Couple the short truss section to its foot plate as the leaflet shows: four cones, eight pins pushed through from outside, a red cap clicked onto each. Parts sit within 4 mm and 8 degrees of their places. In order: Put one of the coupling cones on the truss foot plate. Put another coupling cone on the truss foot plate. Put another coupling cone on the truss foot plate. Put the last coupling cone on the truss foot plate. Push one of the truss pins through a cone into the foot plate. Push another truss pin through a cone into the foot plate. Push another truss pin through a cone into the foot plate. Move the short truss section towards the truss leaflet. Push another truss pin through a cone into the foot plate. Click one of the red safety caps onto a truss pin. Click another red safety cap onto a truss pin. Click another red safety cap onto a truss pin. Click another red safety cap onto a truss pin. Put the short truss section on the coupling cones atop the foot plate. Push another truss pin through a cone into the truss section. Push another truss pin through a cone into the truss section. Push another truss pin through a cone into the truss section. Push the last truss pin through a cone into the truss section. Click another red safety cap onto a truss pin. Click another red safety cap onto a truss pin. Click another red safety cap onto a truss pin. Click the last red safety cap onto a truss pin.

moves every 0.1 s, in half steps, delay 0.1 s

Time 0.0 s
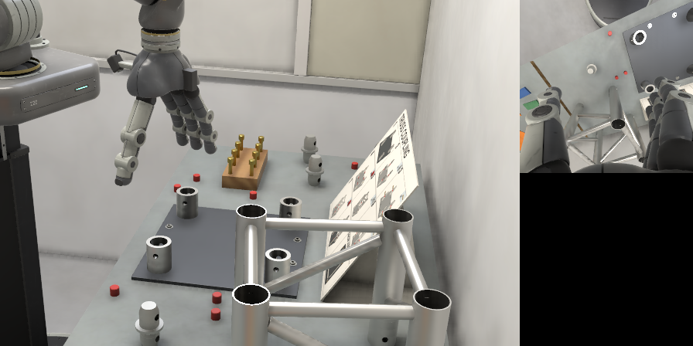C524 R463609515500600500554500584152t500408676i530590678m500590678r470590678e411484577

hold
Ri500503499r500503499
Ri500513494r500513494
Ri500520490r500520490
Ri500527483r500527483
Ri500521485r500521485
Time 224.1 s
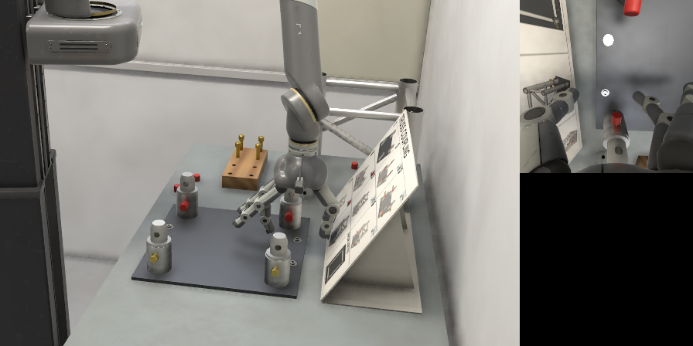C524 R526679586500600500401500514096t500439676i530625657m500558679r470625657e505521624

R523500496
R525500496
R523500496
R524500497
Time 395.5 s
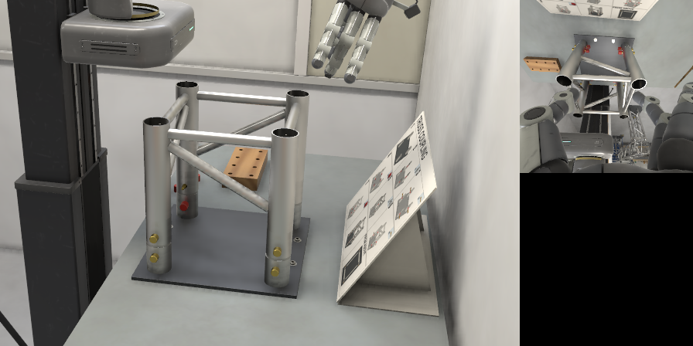C524 R536581573465593504486499401094t500440676i530625657m500558678r470624657e486462605

hold
hold
hold
B497500506
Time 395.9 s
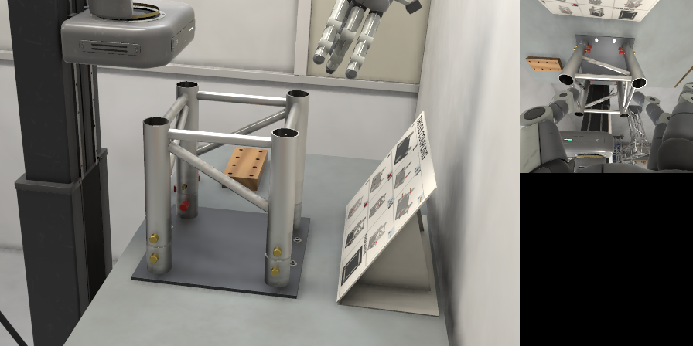C524 R537580573464593504486499401094t500440676i530625657m500558678r470624657e486462605

B490500517
B483500530
R495496504 B477499542
R498498504 B472499553
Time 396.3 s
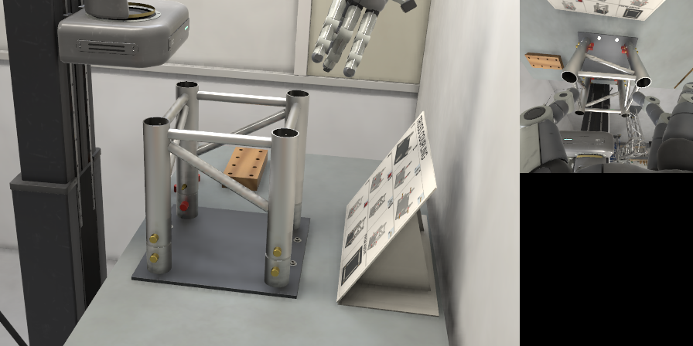C524 R534580579464593503491499400094t500440676i530625657m500558678r470624657e482462608

R500500504 B467498560
B463498567
B460497571
B458497574
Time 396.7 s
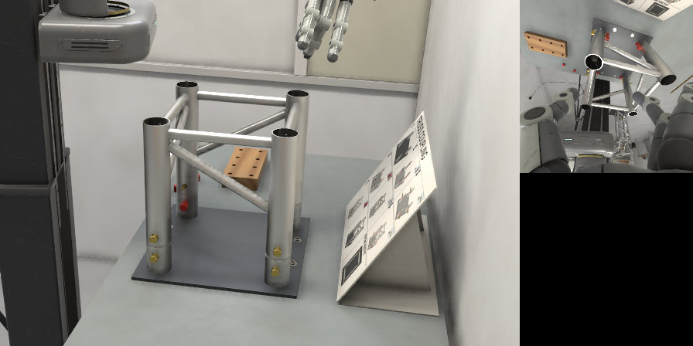C524 R523580602464593496509499400094t500440676i530625657m500558678r470624657e466462620

B458497574
B459497573
B461497570
B463498564
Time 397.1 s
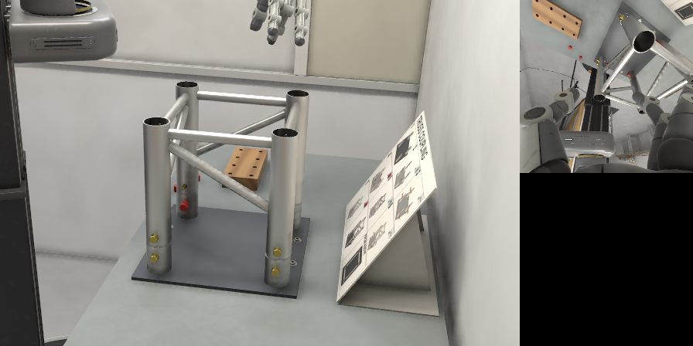C524 R502580626466593488532499405094t500440676i530625657m500558678r470624657e442462631

B467498556
B473498549
R503500499 B479499538
B485499525
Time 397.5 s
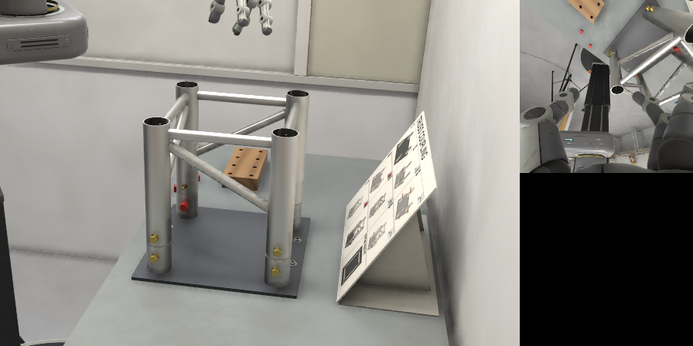C524 R481580640469593482549499413094t500440676i530625657m500558678r470624657e422462635

R504502497 B492499514
B496500503
B493500490
R501500498 B485500477
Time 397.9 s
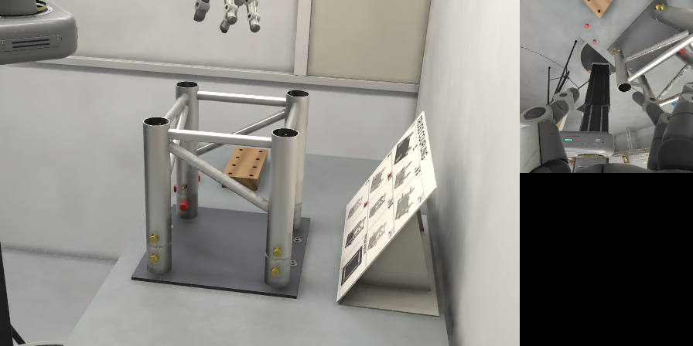C524 R475580643470593480553499415094t500440676i530625657m500558678r470624657e416462635

B477500464
R497496494 B470501451
B464502440
R501500498 B458502433
